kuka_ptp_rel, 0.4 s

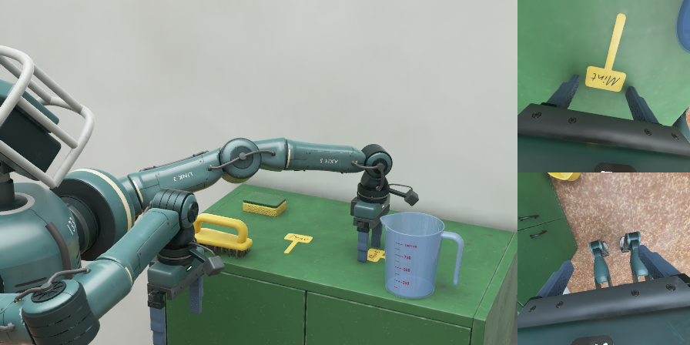R joints 105 9 -81 100 -73 98 -87, 350 40 996, 0 0 -100, 0 -100 0, 110. L joints -67 134 14 27 -30 84 -36, 499 624 915, -1 -1 -100, -1 -100 1, 80. Torso joints 297. Camera 1022 -1065 1747, -40 85 -35, 90 43 1

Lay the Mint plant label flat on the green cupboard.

R: PTP_REL {A1 -0.01, A2 -0.15, A3 -0.04, A4 -0.23, A5 -0.01, A6 0.03, A7 -0.09}
L: PTP_REL {A1 -0.60, A2 -0.07, A3 0.11, A4 0.02, A5 0.13, A6 -0.55, A7 -0.22}
